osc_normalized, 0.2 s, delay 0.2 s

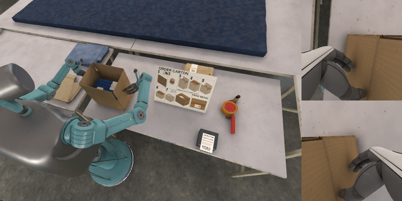R 482 -165 923, -52 81 -26, 36 -6 -93, 53, tips 13 13 124, 21 81 125, 4 82 125. L 482 141 922, -51 -82 -26, -36 -7 93, 55, tips 13 -12 124, 21 -82 125, 4 -82 125. Base. Camera -10 -636 1850, 43 25 -87, 32 -94 -11

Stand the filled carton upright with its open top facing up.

[-0.001, -0.003, -0.009, 0.005, 0.029, 0.006, -0.17, 0.000, 0.000, 0.000, 0.000, 0.000, 0.000, 0.000, 0.000, 0.000, 0.004, -0.002, -0.008, 0.000, 0.035, -0.001, -0.17, -0.006, 0.005, 0.000, 0.000, 0.000, 0.000, 0.000, 0.000, 0.000, 0.000, 0.000, 0.000]
